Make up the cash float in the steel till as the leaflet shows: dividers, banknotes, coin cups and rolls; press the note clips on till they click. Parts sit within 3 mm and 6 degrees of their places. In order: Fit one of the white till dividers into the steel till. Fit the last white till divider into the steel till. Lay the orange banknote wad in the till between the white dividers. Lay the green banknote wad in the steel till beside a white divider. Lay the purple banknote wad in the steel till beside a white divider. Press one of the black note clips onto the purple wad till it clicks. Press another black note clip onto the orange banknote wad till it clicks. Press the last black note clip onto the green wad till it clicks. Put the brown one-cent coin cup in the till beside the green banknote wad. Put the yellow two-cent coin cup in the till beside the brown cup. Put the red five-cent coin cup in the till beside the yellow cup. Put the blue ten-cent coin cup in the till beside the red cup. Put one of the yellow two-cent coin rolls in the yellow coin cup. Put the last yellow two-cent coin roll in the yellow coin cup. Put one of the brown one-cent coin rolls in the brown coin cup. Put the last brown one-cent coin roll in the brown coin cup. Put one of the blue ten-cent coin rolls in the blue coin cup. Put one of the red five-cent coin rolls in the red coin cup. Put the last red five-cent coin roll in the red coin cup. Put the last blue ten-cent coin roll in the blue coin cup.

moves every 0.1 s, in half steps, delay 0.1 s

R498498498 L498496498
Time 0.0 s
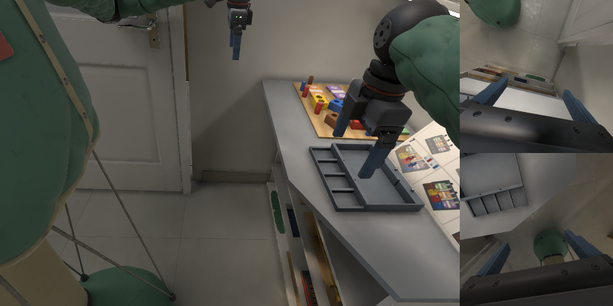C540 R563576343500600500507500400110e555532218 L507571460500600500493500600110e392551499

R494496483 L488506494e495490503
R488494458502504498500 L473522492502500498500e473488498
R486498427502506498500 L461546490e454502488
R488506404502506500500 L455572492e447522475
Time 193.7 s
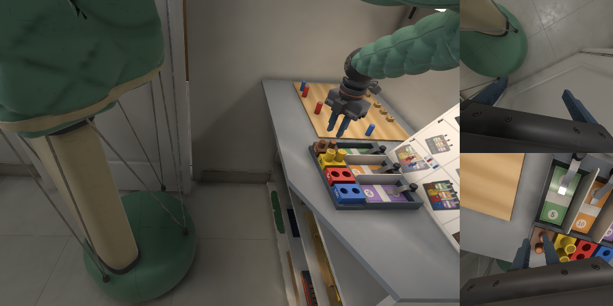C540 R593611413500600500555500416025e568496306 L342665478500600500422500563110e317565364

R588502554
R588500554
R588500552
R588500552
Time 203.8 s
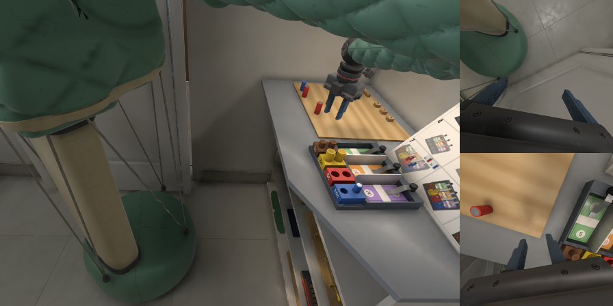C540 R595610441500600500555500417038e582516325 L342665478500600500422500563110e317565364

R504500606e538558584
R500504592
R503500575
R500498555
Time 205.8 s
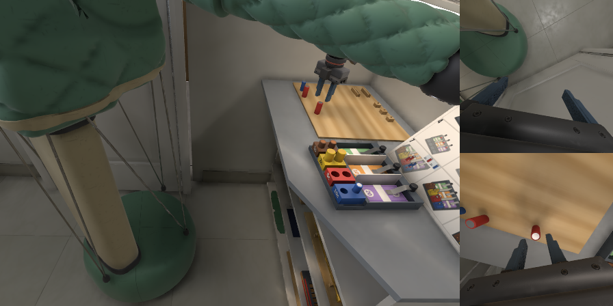C540 R596613469500600500555500417038e590531347 L342665478500600500422500563110e317565364

R498530500
R498522498
R498512498
R498502500
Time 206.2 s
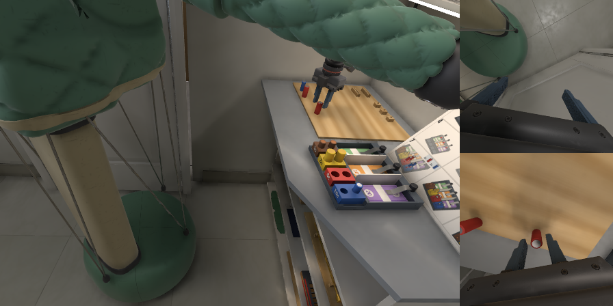C540 R596619469500600500555500417038e590533348 L342665478500600500422500563110e317565364

hold
R498496500500500500462
hold
hold
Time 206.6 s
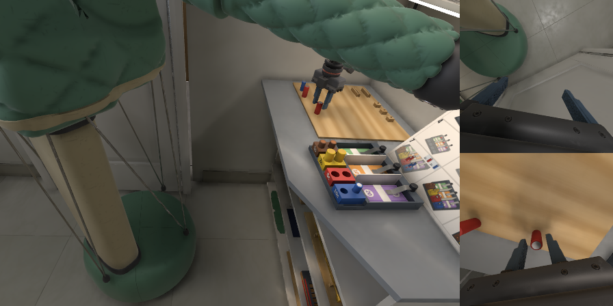C540 R596620469500600500555500417035e590533348 L342665478500600500422500563110e317565364

hold
hold
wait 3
R496476493
R496458482500502500500
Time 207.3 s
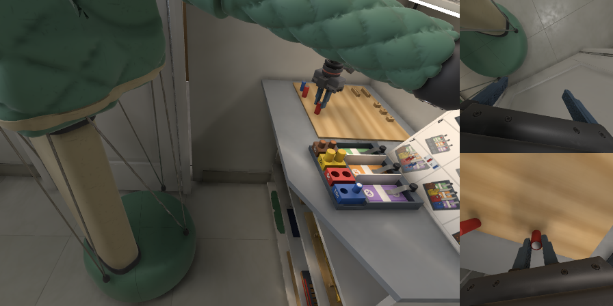C540 R596620469500600500556500417021e590532348 L342665478500600500422500563110e317565364

R494454456500504500500
R492464430500506500500
R492470412500508500500
R492474403500508500500
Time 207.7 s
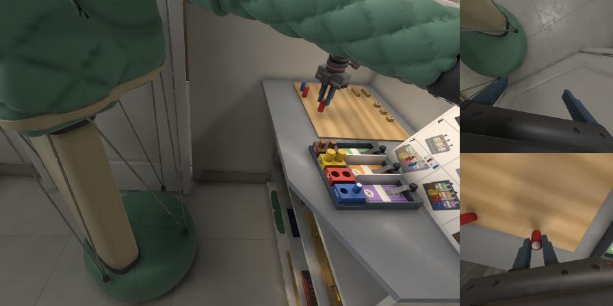C540 R595612458500600500552500415021e586523334 L342665478500600500422500563110e317565364

R492476401500508500500
R491476399500508500500
R492474401500508500500
R492474401498508500500
